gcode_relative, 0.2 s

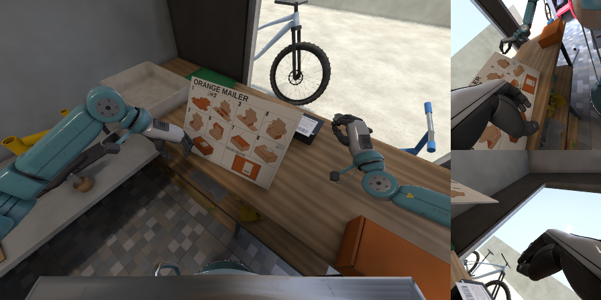R 540 -366 203, 87 2 -49, 49 1 87, 0, tips 15 39 124, 21 51 125, 5 52 124. L 440 149 177, 0 0 -100, -22 97 0, 31, tips 15 -24 125, 21 -70 125, 4 -70 125. Base. Head 0 52. Camera 130 0 596, 62 0 -79, 0 -100 0

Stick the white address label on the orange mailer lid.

T1 G91 G1 X2.0 Y4.0 Z-10.5
T1 M100 (index) 0.1 1.1 0.2
T2 G91 G1 X0.0 Y0.0 Z0.0 A0.0 B0.0 C0.0 S31.3
